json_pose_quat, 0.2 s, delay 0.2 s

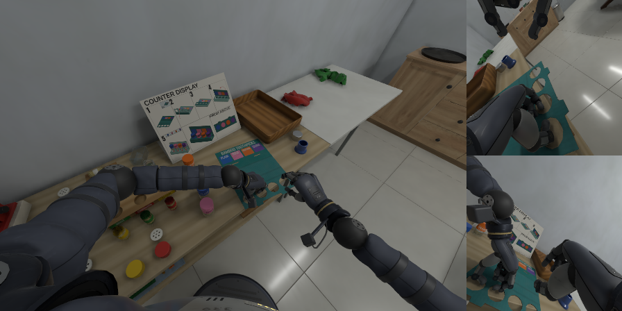R 468 -121 139, 58 39 -72, 59 40 70, 17, tips 15 25 124, 15 69 125, 6 44 75, -10 40 66, -21 39 60. L 483 -25 0, 0 0 -100, -62 79 0, 10, tips 17 -29 106, 18 -65 107, 6 -43 74, -10 -40 66, -21 -39 59. Base. Camera 127 11 657, 64 10 -76, 15 -99 0
{"right": {"position": [0.468, -0.121, 0.139], "rotation": [0.176, 0.434, 0.819, 0.332], "gripper": 0.017, "thumb": [0.015, 0.025, 0.124], "index": [0.015, 0.069, 0.125], "middle": [0.006, 0.044, 0.075], "ring": [-0.010, 0.040, 0.066], "little": [-0.021, 0.039, 0.060]}, "left": {"position": [0.483, -0.025, 0.000], "rotation": [0.000, 0.327, -0.945, -0.001], "gripper": 0.010, "thumb": [0.017, -0.029, 0.106], "index": [0.018, -0.065, 0.107], "middle": [0.006, -0.043, 0.074], "ring": [-0.010, -0.040, 0.066], "little": [-0.021, -0.039, 0.059]}, "base": [0.000, 0.000, 0.000]}

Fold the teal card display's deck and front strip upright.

{"right": {"gripper": 0.016, "thumb": [0.014, 0.024, 0.124], "middle": [0.007, 0.044, 0.075], "ring": [-0.010, 0.040, 0.067]}, "left": {"position": [0.483, -0.026, -0.008], "rotation": [-0.001, 0.327, -0.945, 0.000], "gripper": 0.003, "thumb": [0.018, -0.035, 0.104], "index": [0.019, -0.059, 0.105], "middle": [0.006, -0.043, 0.071], "ring": [-0.010, -0.040, 0.063], "little": [-0.020, -0.039, 0.056]}}
